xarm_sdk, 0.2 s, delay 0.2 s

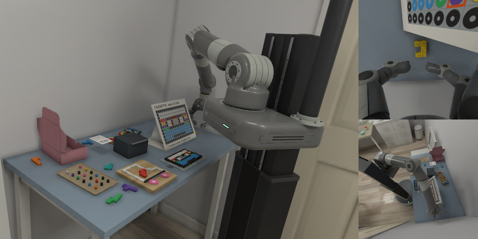R -135 -653 57, 1 -6 -100, 54 -84 6, 29, tips 0 -27 158, 30 125 157, 0 25 161, -30 125 157. Base. Camera 564 683 527, -37 -88 -29, -93 35 13
arm.set_servo_cartesian([-135.4, -652.9, 56.6, 176.5, 1.5, 32.8])
arm.set_gripper_position(161)
arm.move_thumb(0.0, -27.2, 157.9)
arm.move_index(30.3, 124.6, 157.1)
arm.move_middle(0.0, 24.8, 160.6)
arm.move_ring(-30.3, 124.6, 157.1)
base.move(0.0, 0.0, 0.0)

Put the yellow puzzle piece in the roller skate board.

arm.set_servo_cartesian([-126.1, -663.6, 32.8, 175.8, 0.2, 39.1])
arm.set_gripper_position(160)
arm.move_thumb(0.0, -27.2, 158.0)
arm.move_index(30.3, 124.2, 157.5)
arm.move_middle(0.0, 24.9, 160.5)
